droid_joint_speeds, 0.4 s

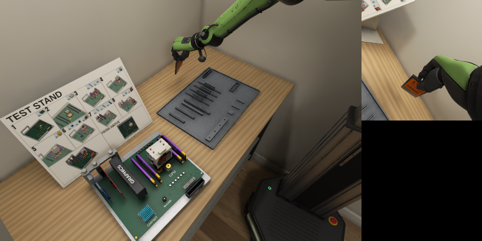R joints -61 65 45 -17 123, -52 -831 169, -28 -29 -91, 22 -95 23, 2, tips 15 39 125, 23 56 126, 5 54 126, -10 43 56. Torso joints 904. Base. Camera 637 -396 730, -53 -33 -78, -53 85 0

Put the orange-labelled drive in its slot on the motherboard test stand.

[0.12, 0.16, 0.68, -0.93, -0.26, 1.00, 0.000, 0.000, 0.000, 0.000, 0.000, 0.000, 0.000, 0.000, 0.000, 0.000, 0.000, 0.000, 0.000, 0.000, 0.000, 0.000]
